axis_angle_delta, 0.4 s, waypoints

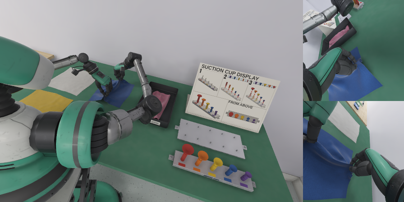R 653 -230 47, 14 -4 -99, 45 89 3, 0, tips 16 41 125, 21 57 124, 3 48 127, -13 48 121, -28 49 109. L 481 -157 47, 0 0 -100, 31 95 0, 0, tips 17 -47 122, 21 -62 124, 4 -51 126, -12 -53 121, -28 -55 109. Base. Camera -192 -348 619, 74 -10 -67, -3 -99 11

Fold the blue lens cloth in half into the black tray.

right position: -0.4 -0.1 5.7; rotation: 0.32 0.06 -0.94 0.5; gripper: 0.0; thumb: 0.0 0.8 -0.3; index: 0.0 -0.2 0.0; middle: 0.1 -0.5 -0.2; ring: 0.0 -0.1 0.1; little: 0.0 0.0 0.0
left position: -0.7 -0.6 5.8; rotation: 0.19 -0.07 -0.98 1.6; thumb: 0.0 -0.6 -0.3; index: 0.0 0.2 -0.1; middle: 0.1 0.4 -0.2; ring: 0.0 0.0 0.0; little: 0.0 0.0 0.0
base: 0.0 0.0 0.0
